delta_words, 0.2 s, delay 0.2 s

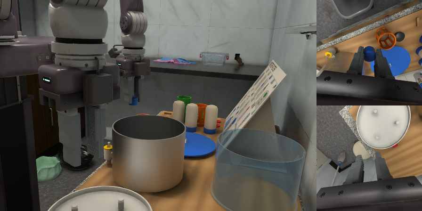R -99 172 361, 0 100 0, 65 0 76, 28. L -69 211 831, 1 100 1, 76 -2 64, 26. Base. Camera 375, 1 27 96, 100 -4 0

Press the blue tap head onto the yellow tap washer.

R right 0 L left 32 up 28 near 96 tipnear 1 ccw 14 close 10 B500500500
